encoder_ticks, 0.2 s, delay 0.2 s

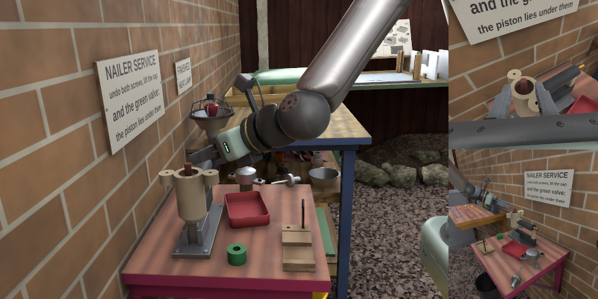R joints 22 13 42 130 -110 51 -46, 568 7 216, 80 -43 -42, -48 -88 0, 36. Torso joints 384. Camera 429 643 441, 15 -94 -32, -99 -13 -6
2294,2198,2521,3524,800,2623,1523,36,384

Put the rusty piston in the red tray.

2294,2249,2504,3504,752,2637,1542,36,384
